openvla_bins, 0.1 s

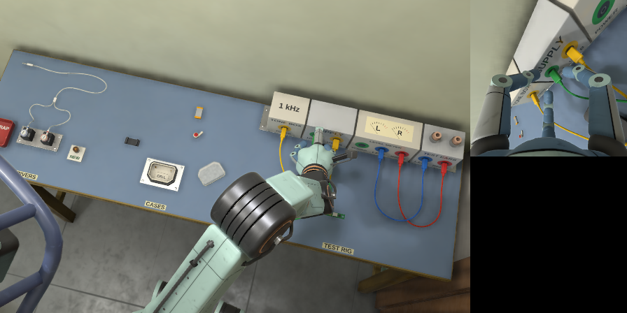R 206 -40 1330, 15 -53 84, -7 84 54, 44, tips 0 -24 146, 29 17 146, -28 16 146. Base. Camera 1323, 1 -33 -94

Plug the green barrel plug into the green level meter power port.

126 132 119 129 129 114 91 128 127 128 127 127 128 128 128 128 128 128 128
